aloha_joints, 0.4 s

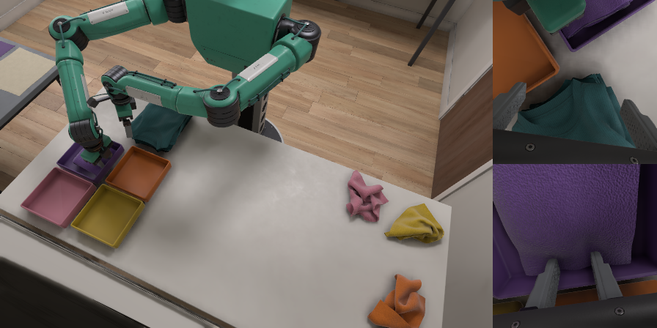R joints 83 46 -102 88 -95 73 -47, 632 -303 25, -1 -1 -100, -100 0 1, 37. L joints 91 -14 -97 76 85 -77 50, 500 -263 148, 13 -12 -98, -67 -74 1, 110. Torso joints 611. Base. Camera 960 403 1049, -47 -17 -86, -41 91 4
[1.589, -0.251, -1.687, 1.330, 1.482, -1.338, 0.870, 1.00, 1.442, 0.807, -1.782, 1.535, -1.660, 1.272, -0.819, 0.33, 0.611, 0.000, 0.000, 0.000]

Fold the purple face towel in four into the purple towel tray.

[1.589, -0.251, -1.686, 1.328, 1.483, -1.339, 0.869, 1.00, 1.437, 0.805, -1.783, 1.530, -1.660, 1.267, -0.822, 0.31, 0.611, 0.000, 0.000, 0.000]
